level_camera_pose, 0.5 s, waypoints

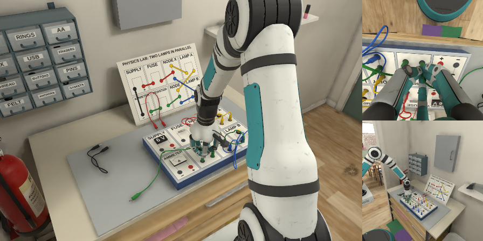R 88 708 684, 0 100 0, -96 0 30, 1, tips 0 -9 146, 12 -4 148, 5 6 146, -5 7 147, -8 -4 147. Base. Camera 811, 1 63 77, 100 -1 0
R522677421500600500404500530001t500500500i500500500m500500500r500500500l500500500 B500500500

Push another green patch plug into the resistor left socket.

R522680421500600500405500530000t500507497i494502497m493493495r508492492l510507494
